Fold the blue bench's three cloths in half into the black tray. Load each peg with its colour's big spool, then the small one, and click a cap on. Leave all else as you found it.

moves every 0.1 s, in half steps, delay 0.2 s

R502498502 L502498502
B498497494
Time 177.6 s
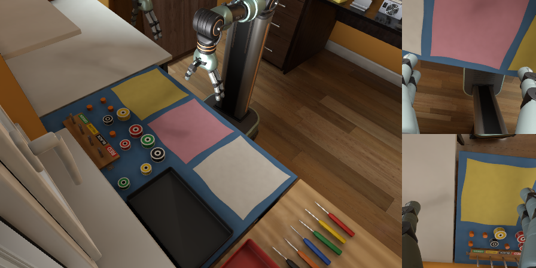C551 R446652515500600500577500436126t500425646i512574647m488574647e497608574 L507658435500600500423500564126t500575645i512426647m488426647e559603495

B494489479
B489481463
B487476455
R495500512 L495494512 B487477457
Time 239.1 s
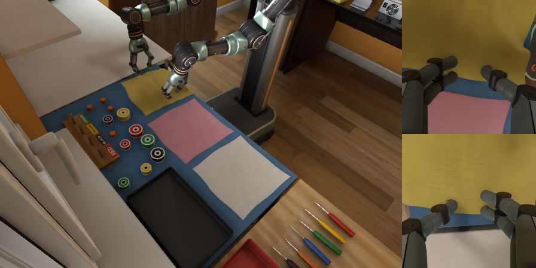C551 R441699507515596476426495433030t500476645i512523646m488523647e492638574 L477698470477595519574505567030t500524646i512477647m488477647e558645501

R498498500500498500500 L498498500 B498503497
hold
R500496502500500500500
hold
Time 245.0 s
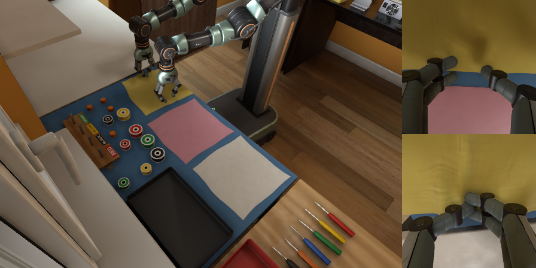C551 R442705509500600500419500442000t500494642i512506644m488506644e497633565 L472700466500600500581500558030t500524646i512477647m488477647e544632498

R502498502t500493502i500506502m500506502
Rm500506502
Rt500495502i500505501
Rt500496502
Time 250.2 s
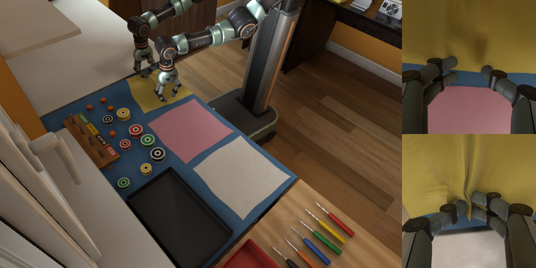C551 R442705508503600500419502442006t500488644i512511645m488511644e495631565 L472700466500600500581500558030t500524646i512477647m488477647e544632498

L502498502t500511500i500489500m500489500
L500500506
Ri500503501 L497500510
L495500510
L495502510
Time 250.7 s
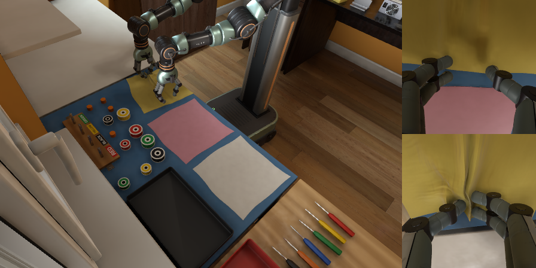C551 R442705508503600500419502442006t500487644i512511645m488511645e495631565 L472701466500600500581500558047t500533646i512469647m488469647e544632498

L498504508
L498504506
L498504504
L500504504
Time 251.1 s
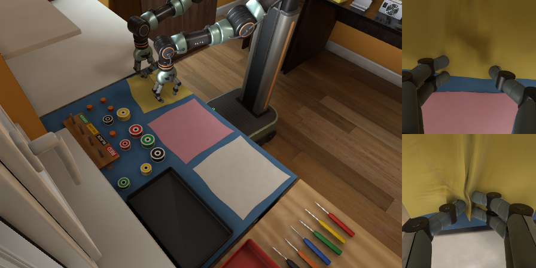C551 R442705508503600500419502442006t500487644i512511645m488511645e495631565 L471701468500600500581500558052t500535646i512466647m488466647e543631499

L502506502
L502508502
L502508502
L500508502
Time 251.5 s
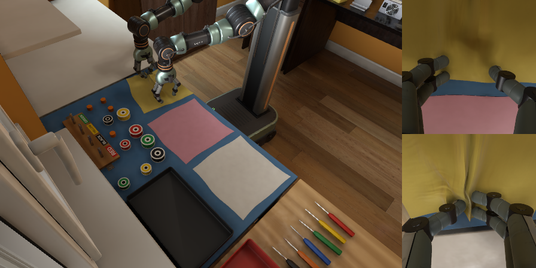C551 R442705508503600500419502442006t500487644i512511645m488511645e495631565 L470703468500600500581500558052t500535646i512466647m488466647e542630499

L502508502
L502506500
L504506502m500499500
Li500499500
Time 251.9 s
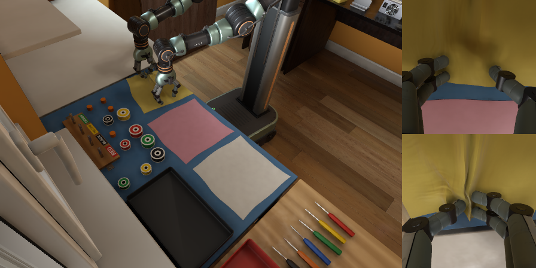C551 R442705508503600500419502442007t500487644i512511645m488511645e495631565 L470705468500600500581500558051t500535646i512467647m488467647e542629498

hold
hold
Lt500494500i500506500m500505500
Lt500488500i500512500m500512500
Lt500488500
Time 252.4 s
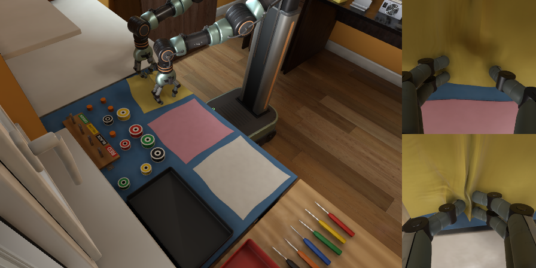C551 R442705508503600500419502442007t500487645i512512645m488511645e495630564 L470705468499600500581500558051t500535646i512467647m488467646e542629498

Lt500498499i500508500m500509500
Lt500484495i500510497m500511497
L502506500t500472489i500519493m500519493
Lt500466485i500523490m500523491
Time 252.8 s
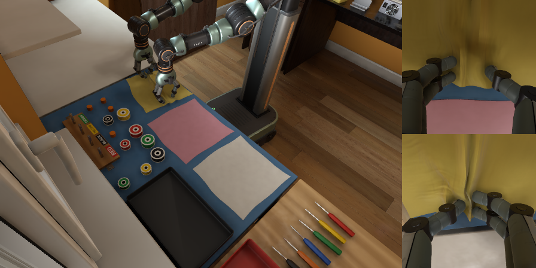C551 R442705508503600500419502442007t500487645i512512645m488511645e495630564 L470705468500600500581500558037t500530646i512477647m488475647e542629498

Lt500477489i500519493m500519493
Lt500490497i500511497m500510498
Lt500496500i500507499m500505500
Lt500500503i500503501m500501502
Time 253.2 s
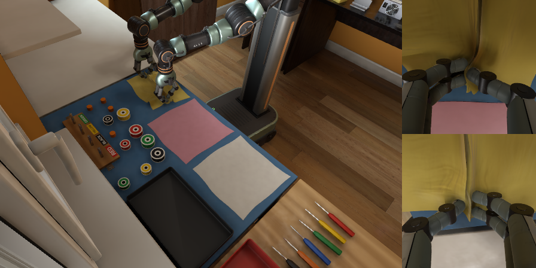C551 R442705508503600500419502442007t500486645i512512645m488511645e495631564 L470706468500600500581500558000t500506637i512491642m488491641e542629498

Lt500503503i500501501m500499501
Lt500504503i500500501m500498501
Lt500504503i500499501m500498502
Lt500504503i500498502m500497502
Lt500504502i500497502
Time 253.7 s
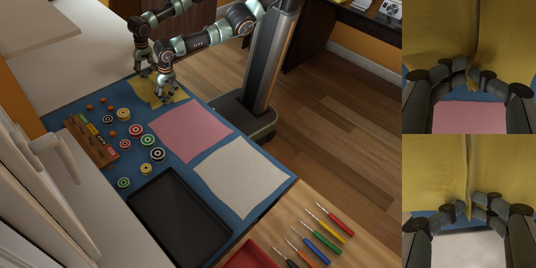C551 R442705508503600500419502442007t500487645i512512645m488511645e495630564 L470706468500600500581500558001t500508642i512491644m488490643e542629498

hold
Lt500503502m500497502
Lt500503502
hold
Li500499501
Rt500508497i500496499m500497499 Lt500494498i500505499m500504499
Rt500518492i500488496m500489496 Lt500484492i500513495m500512495
Rt500527485i500480491m500481492 Lt500475485i500521490m500520491
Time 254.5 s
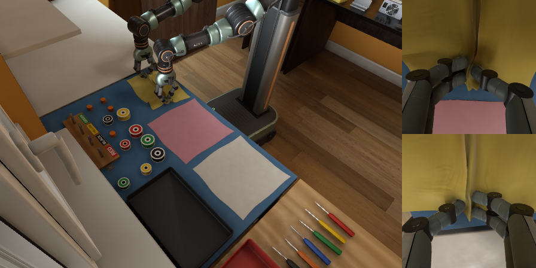C551 R442705508503600500419502442007t500487645i512512645m488511645e495630564 L470705468500600500581500558003t500511644i512490645m488490645e542629498

Rt500523486i500481490m500481491 Lt500476485i500520489m500519490
Li500520490
Ri500481491m500481491 Lm500518491
hold
hold
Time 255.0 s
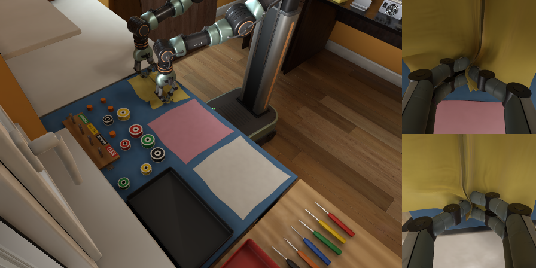C551 R442705508503600500419502442000t500494642i512509645m488508644e495631565 L470705468500600500581500558000t500507643i512493645m488493644e542629498

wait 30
R504496502 L504494502
R504488502 L504486502
R502472502502500502500 L502472500
R502458502i500481490 L502460500
R500454500500500504500 L502454500
R500456500 L500454498
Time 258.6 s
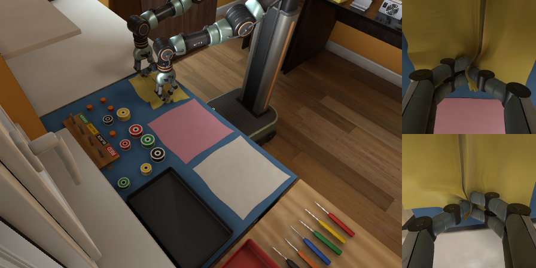C551 R442703508503600500419502442000t500494642i512508645m488508644e496631565 L470703468500600500581500558000t500507642i512494645m488494644e542630499

R498456500500500502500 L498454498
R496454500 L496454498
R496454498500500502500 L496454498
R496454498 L496454496
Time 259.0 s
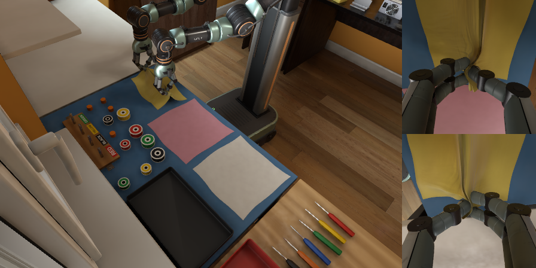C551 R442694508501600500419501442000t500494642i512508645m488508644e498632564 L469693468500600500581500558000t500507642i512494645m488494644e542630500

R496454498500500502500 L498454496498500502500
R496456498 L496456498
R494456496498500502500 L494456496
R492456496498500504500 L494456494500500502500
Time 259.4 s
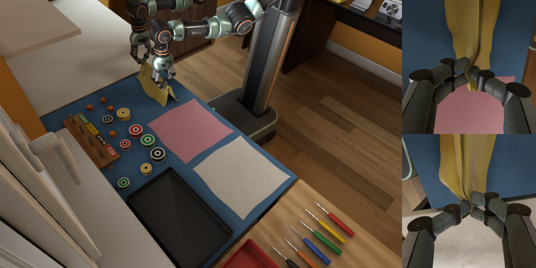C551 R441684507499600500419499442000t500494642i512508645m488508644e498631563 L468684467499600500581501558000t500507642i512494645m488494644e541629500

R492456496 L494456494498500504500
R494454496500500502500 L494456496
R492454496498500502500 L492454496498500502500
R492458496 L492458494498500502500
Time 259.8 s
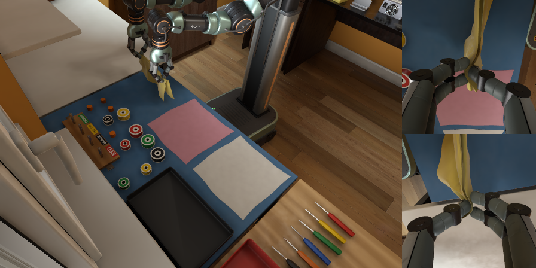C551 R439675506498600499419497442000t500494642i512508645m488508644e497629562 L466675466497600499581503558000t500507642i512494645m488494644e540627500

R492470496 L494470496498500502500
R496480498 L498480496
R500490502 L502490498
R502494502498500502500
